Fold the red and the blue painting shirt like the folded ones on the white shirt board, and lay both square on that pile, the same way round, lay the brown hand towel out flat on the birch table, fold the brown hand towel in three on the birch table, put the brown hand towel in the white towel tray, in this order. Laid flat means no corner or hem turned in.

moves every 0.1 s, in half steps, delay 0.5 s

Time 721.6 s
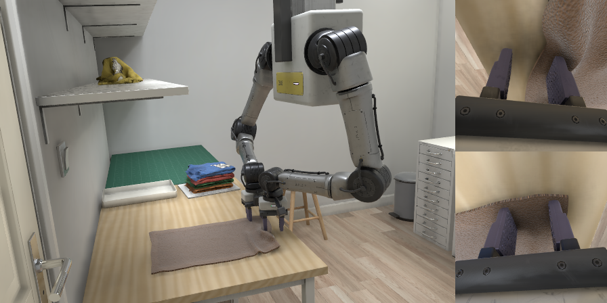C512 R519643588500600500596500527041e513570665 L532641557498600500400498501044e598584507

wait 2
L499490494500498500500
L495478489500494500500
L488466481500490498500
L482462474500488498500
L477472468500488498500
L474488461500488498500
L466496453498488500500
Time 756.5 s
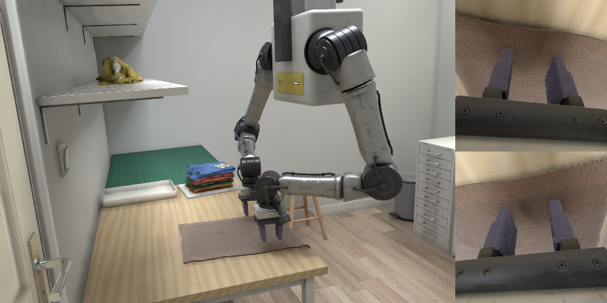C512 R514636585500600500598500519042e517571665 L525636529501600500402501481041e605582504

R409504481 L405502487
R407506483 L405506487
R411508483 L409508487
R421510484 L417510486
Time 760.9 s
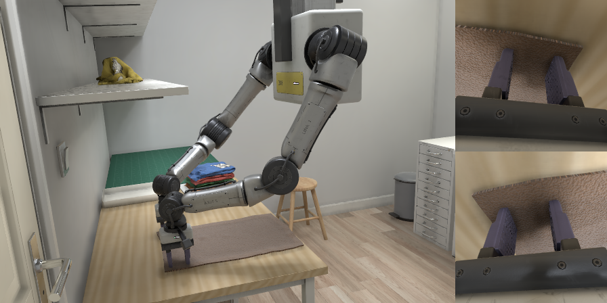C512 R441643562500600500596500526042e484563623 L455643509500600500404500474041e534575502

R504490500 L504488498
R508474501500500502500 L506474501500500502503
R514468503499500506500 L512468503497500506503
R523468508499500508503 L523466508497500508504
R541470512497500512500 L541468514497500512500
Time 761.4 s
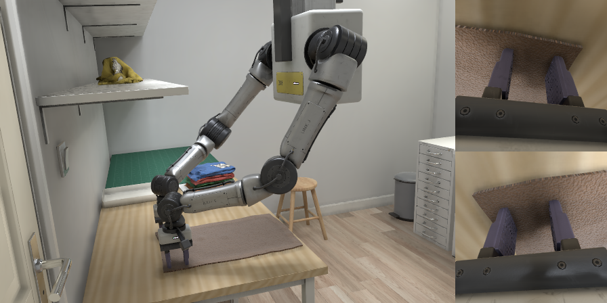C512 R440643562500600500596500527042e484563622 L455643509500600500404500473041e533574502

R559472516495500514505 L557470518496500516506
R574476521494500516500 L574474523496500516500
R584478522496500516507 L584478526496500516508
R592480525496500516500 L592482529494500516500
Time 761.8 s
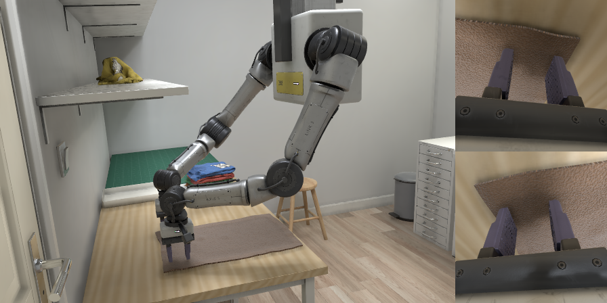C512 R442637562497600500596503527042e484563626 L457637509497600499404497473041e537576501

R598484528494500516500 L598486530494500516500e614514507
R598490528495500514500 L598490530496500516500e614506509
R594494527497500514505 L596492529496500516504
R586496522496500516500 L588496525494500516500
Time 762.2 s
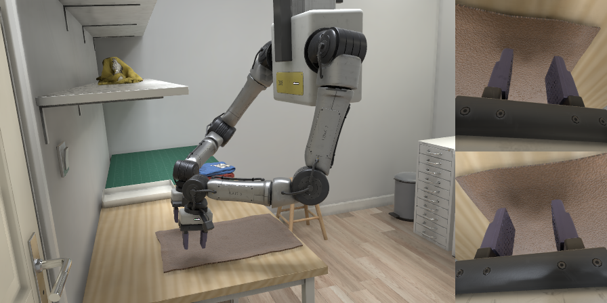C512 R456631566486599497595514526049e489565640 L470631513486599496405486473046e554583500

R582500522494498518503 L582500524494500518503
R578502524494500520500 L578502524496500520500
R578504524494500520503 L578504524494500520504
R578506520494500520500 L578506522494500520500
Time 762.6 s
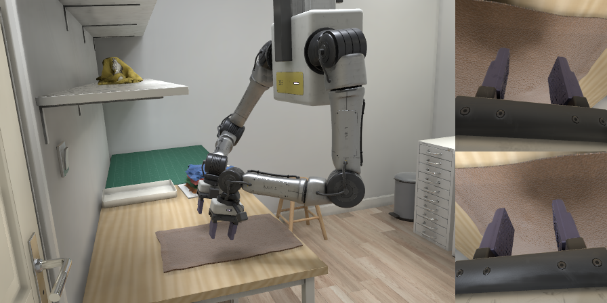C512 R477628572475597493593526526053e499568653 L491627520474596493407473474053e578586501

R576506522496500522503e550508521 L576508522494500520503
R578510522496500522500 L578510522494500520500
R578512524494500520503 L578512522494500522503
R578516522494500520500 L578514522494500522500
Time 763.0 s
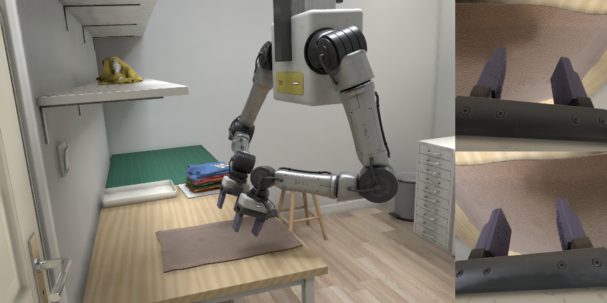C512 R495627577461592490588540524060e511570661 L509627525461591489412459475060e601583501

R576518522494500522503 L578518524494500520500
R572518519494500520500 L572520521494500518500
R565516518496500516500e540504502 L563518516494500516504
R547514515497500514500 L547516513497500514500
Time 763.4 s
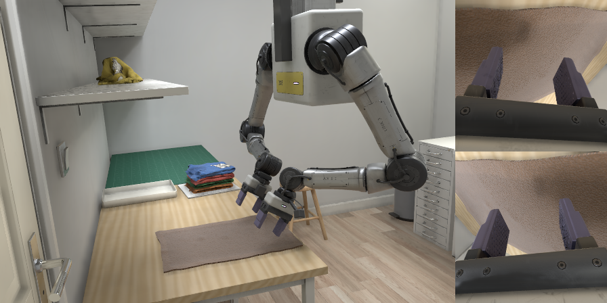C512 R512629581448584486581554523066e523572666 L526629529448584485419445477066e621576502

R531512509497500510500 L533512509497500510500
R518508506 L518506506
L504502502500500502500
hold
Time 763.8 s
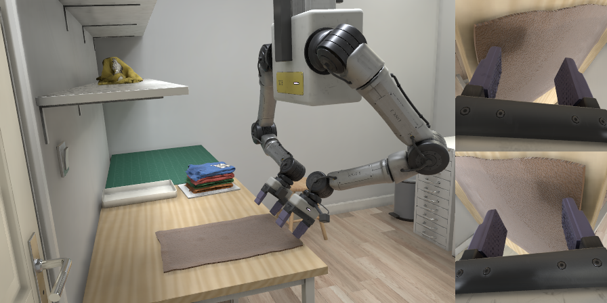C512 R529633586436575483572566520069e536573669 L543633534436575482428434480070e637566506

L498500498
hold
hold
hold
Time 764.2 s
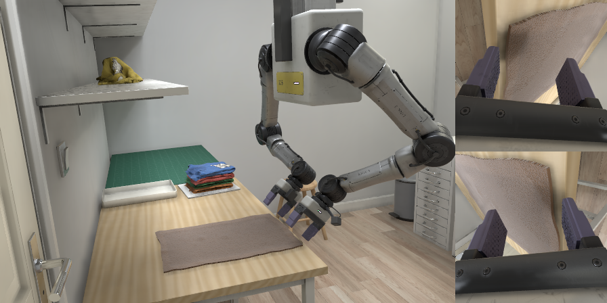C512 R535635588432571481568571519069e541574669 L550635536432571481432429481070e642561509

hold
hold
hold
hold
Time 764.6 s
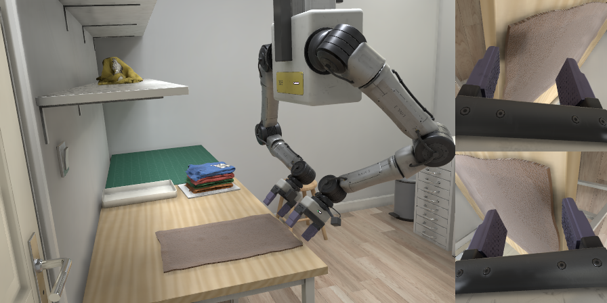C512 R535635588432571481568571519069e541574669 L549635536431570481432429481070e642561509

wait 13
R504506500 L504508500
R508514503500500500503 L510516503
R510522503 L512522503
R508530503 L512528503500500498500
R504534500 L508532501
R500534500 L506536501
R496532498 L500534500
R492530497 L494528499
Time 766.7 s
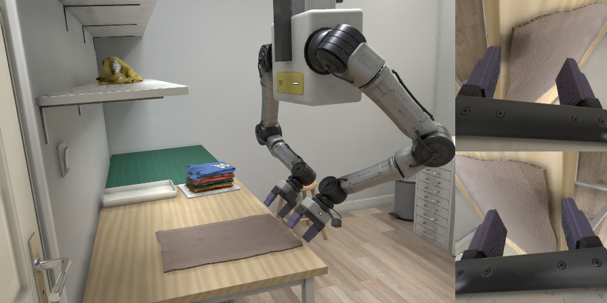C512 R536636588432571482568571519069e541574668 L550636536431570481432429481070e642561510

R490522499 L490522497
R490514497500498500500 L490516497
R494508497 L494508497
hold
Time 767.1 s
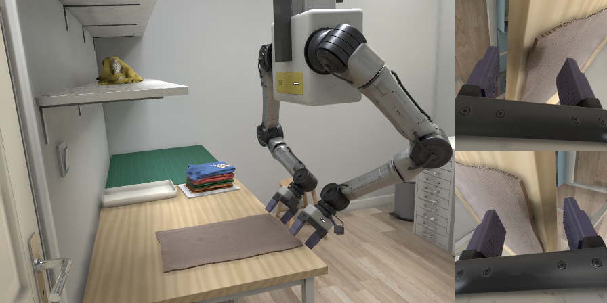C512 R537643588432571482568571519072e543575666 L552643536432571481432429481070e640563511

R502500500
hold
hold
hold
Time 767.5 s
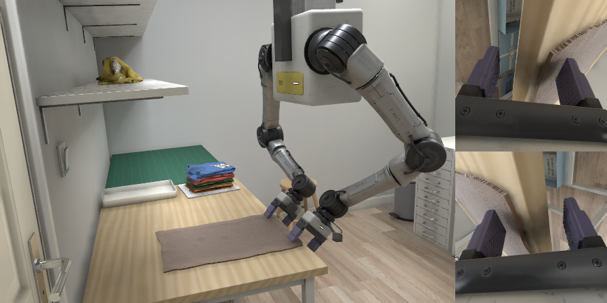C512 R535648588432571481568571519072e542576664 L551648536432571481432429481070e637565511

hold
R498502500 L498502500
L496504500
L496504500
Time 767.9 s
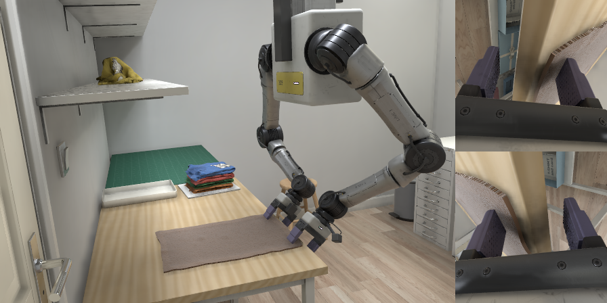C512 R535649588432571481568571520072e542577664 L550649536432571481432429481070e637566511

R498502500 L496504500
hold
R500502500 L500502500
R504502500 L504504500
R508502503 L508504503
R512504503 L512506503
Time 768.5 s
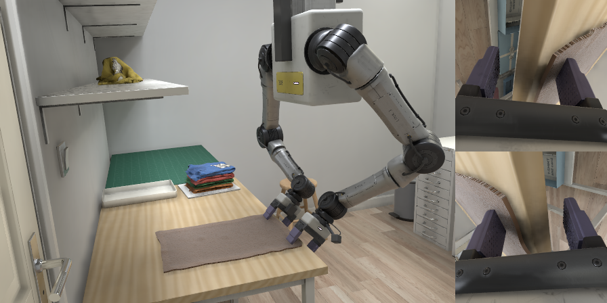C512 R535649588432571481568571520072e542577664 L550649536432571481432429481071e636566511

R516506504 L516508504
R516508504 L518508504
R516508506 L520510504
R519510508 L520512506
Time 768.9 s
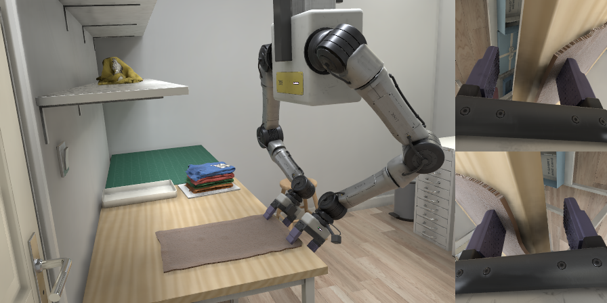C512 R535649588432570481568571519072e542577664 L550649536431570481432429481071e636566511

R521512508 L522514506
R521512508 L525514507
R521514508 L526516505501500494508
R521514508503500494507 L524516504
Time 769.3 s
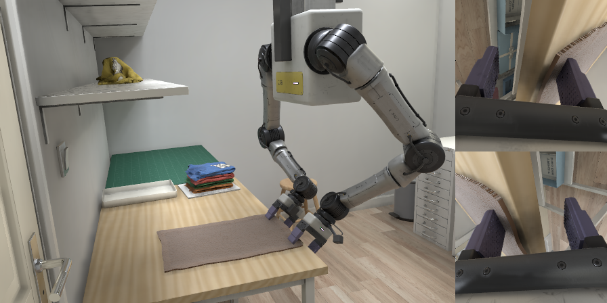C512 R537650588431570481567572519074e544577663 L551650536431570481433428481072e637566511

R519512508 L522516504
R517512508
hold
hold
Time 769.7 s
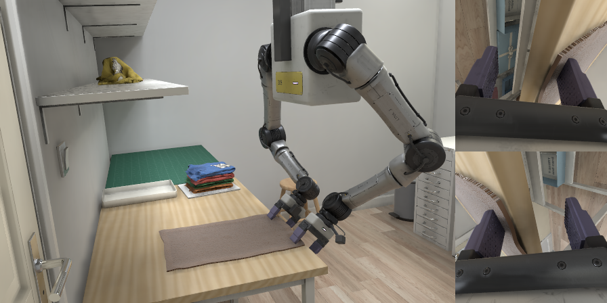C512 R539650588430569480566573519075e545577663 L553650537430569480434427482074e637565511

hold
hold
R515510508 L520512502
R517508510 L522510504
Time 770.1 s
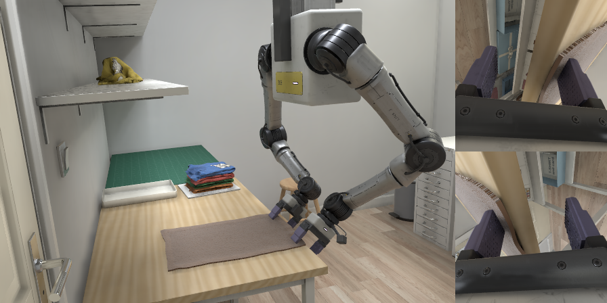C512 R540650589429568480566573519075e546577663 L554650537430568480434427482075e638565511

R519508510 L524510504
R519508508 L524510504
R519508508 L524510504
R521508508 L526510505
R521508508 L526508505
R521508508 L524508504
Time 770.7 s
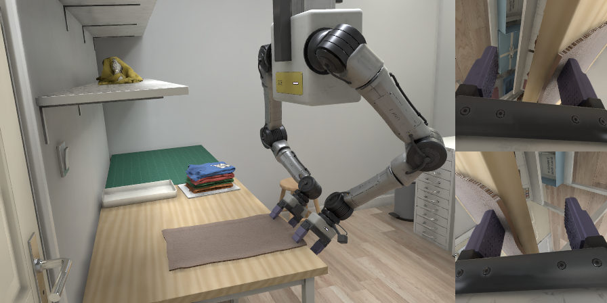C512 R541650589430569480566573519075e547577663 L555650538430569480434427482074e638565511

R517508508 L518510504
R514508505 L516510504
hold
hold
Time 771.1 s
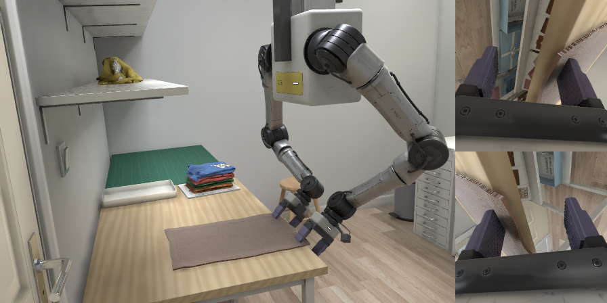C512 R544650590430569481566572519074e548577664 L558650538431569480433428482074e639564511

hold
hold
R508506505500500498500 L510506503502500496500
R506502505500500500504 L508502503500500500505
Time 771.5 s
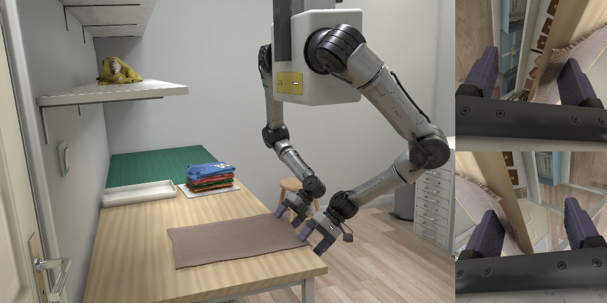C512 R545650590430569481567572519074e549577664 L560650539431569480433428482074e640563511

R504498504500500502500 L506498501500500502500
R498492502497500506490 L502494500499500506490
R494490499497500510500 L498490500497500510500
R492490499497500512495 L494490499497500512490
R492492499494500516500 L492492497496500516500
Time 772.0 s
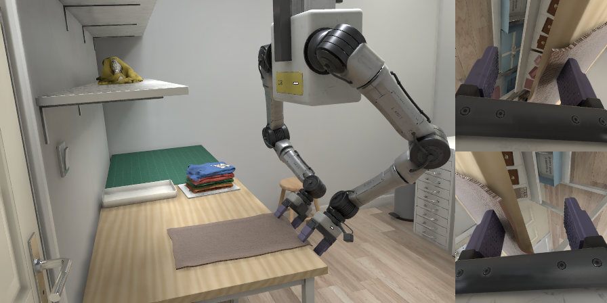C512 R546650591430569480566573518073e549577664 L560650539430569481434428481073e640563511

R492494497494500522495 L490494497494500522495
R490494497494500523500 L488494497494500523500
R490494497494500523495 L490494497494500523495
R490496499494500523500 L490496497494500523500
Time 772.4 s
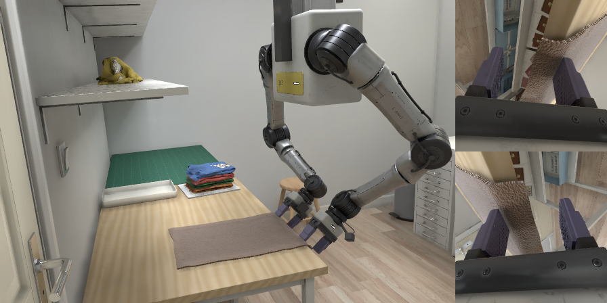C512 R545648591426564479562577517060e550577664 L560648539427565480438424482060e640563510

R492494497494500522480 L492494497494500523480
R494490497494500520500 L494490497494500520500
R496488498494502516469 L494488497494500516470
R498488500497502510500e495504493 L498488500497500510500
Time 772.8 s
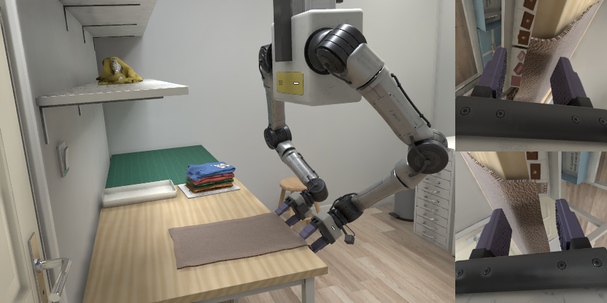C512 R543646590417551477549586514051e551577662 L558646538417552477450414486051e637565507

R500490500500500504490 L502490500498500504490
R502496502500500502493 L504496500500500502492
R504500502500500500495 L504500502500500500493
R502502500500500500495 L502502500500500500493
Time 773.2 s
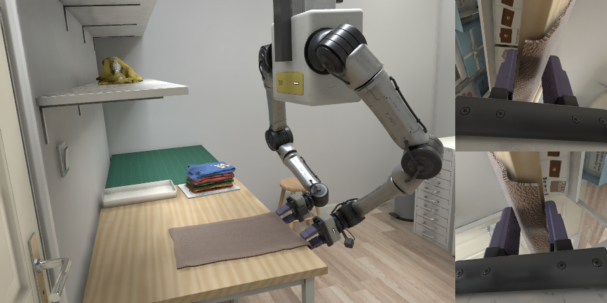C512 R542644590410536475535593510028e552579659 L556644538410536475465407490028e633568505

R500500500500500500494
R500500500500500500495
L500500502500500500493
L500500502500500498493
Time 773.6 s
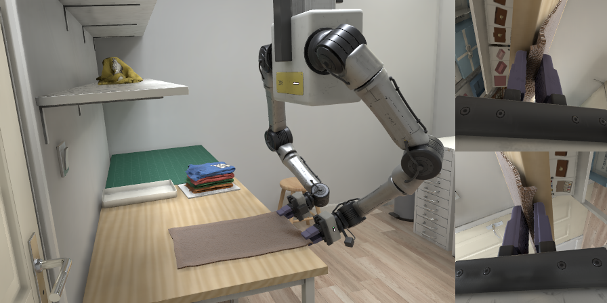C512 R542643590409533475531595508011e551579659 L556643538409533475468406491015e633568505

L500500500500500498494
R500500500500500500490 L502500498500500500500
hold
hold
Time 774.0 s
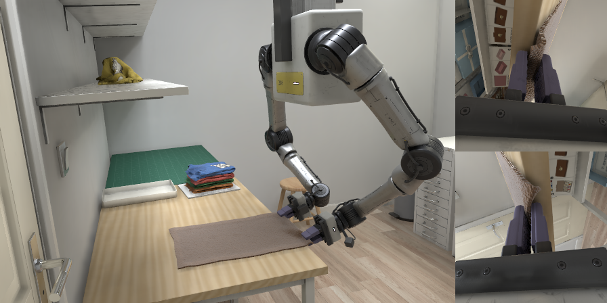C512 R542643590409533475532595509006e551579659 L556643538409533475469406491013e633568505

hold
hold
hold
R500494500502500496500 L498494500500500496500
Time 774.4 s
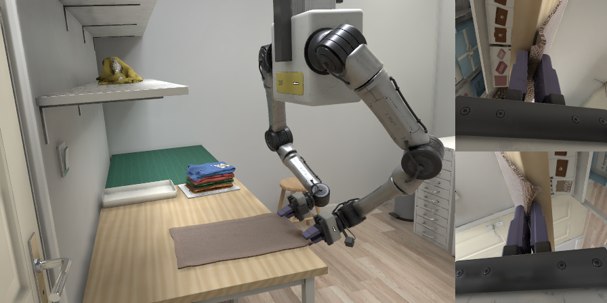C512 R542643590409533475532595508005e551579659 L557643538409533475468406491013e633568505

R498484500503500490500 L498486500503500490500
R496476500505500486500 L498476500506500484500
R494470497506500482500 L494470499506500482500
R492466497506500478500 L492466497506500478500
R488464497506500477500 L488464497506500477500
R486466497508500475500 L486464497506500477500
R482466496508500475500 L482466494506500477500
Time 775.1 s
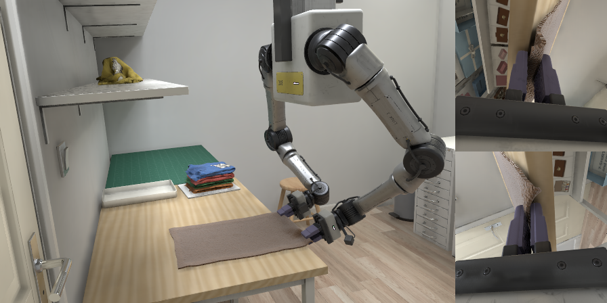C512 R542641590410536475535593509005e551578661 L556641538410537475465407490013e635567504

R478468494506500477500 L479466492506500477500
R477470494507500475500 L475468493507500475500
R473472491507500475500 L473472493507500475500
R471474491507500475500e467494505 L471474491507500475500
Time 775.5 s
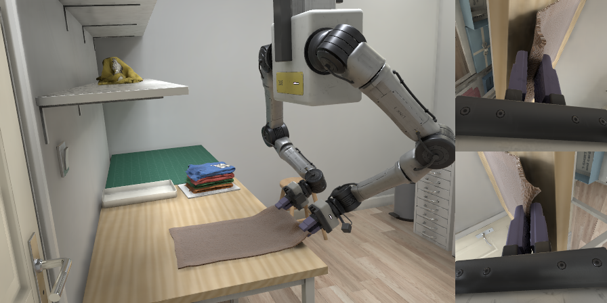C512 R540634589417551477549586514005e548575667 L555634537417552477450414486013e643561506

R469476491507500475500e464496500 L469476489507500475500
R467478491507500475500 L467478491507500475500
R465480491508500475500 L467480493508500475500
R465482491508500475500 L465482491508500475500
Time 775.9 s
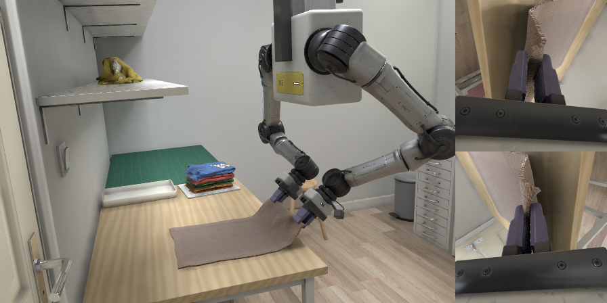C512 R536627588428567481565574518005e544572672 L550627536429567480435426482013e647557512

R465486489507500475500 L461486488507500475500
R463488490507500475500 L461488488507500475500
R461490490508500475500 L461490490507500475500
R459492488508500475500 L459492488508500477500
